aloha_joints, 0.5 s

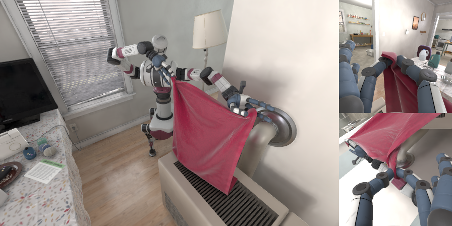R joints 148 8 89 75 120 48 38, 598 197 1271, 35 74 -57, -65 -25 -72, 0, tips 0 -10 143, 23 78 145, 0 5 147, -23 78 145. L joints 134 34 36 30 90 -13 -46, 935 540 1270, 98 9 19, 9 -100 0, 0, tips 0 9 144, 23 -77 145, 0 -4 147, -23 -78 145. Torso joints 118. Camera 1455 346 1615, -80 -16 -57, -18 98 -3
[2.331, 0.596, 0.628, 0.515, 1.579, -0.231, -0.802, 0.00, 0.000, 0.009, 0.144, 0.023, -0.077, 0.145, 0.000, -0.004, 0.147, -0.023, -0.078, 0.145, 2.576, 0.133, 1.548, 1.308, 2.098, 0.846, 0.656, 0.00, 0.000, -0.010, 0.143, 0.023, 0.078, 0.145, 0.000, 0.005, 0.147, -0.023, 0.078, 0.145, 0.118]

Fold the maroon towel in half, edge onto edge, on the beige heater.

[2.330, 0.597, 0.630, 0.517, 1.580, -0.232, -0.807, 0.00, 0.000, -0.020, 0.126, 0.023, -0.078, 0.145, 0.000, 0.040, 0.111, -0.023, -0.078, 0.145, 2.690, 0.122, 1.376, 1.310, 2.325, 0.746, 1.631, 0.00, 0.000, 0.017, 0.127, 0.023, 0.078, 0.145, 0.000, -0.038, 0.112, -0.023, 0.078, 0.145, 0.118]
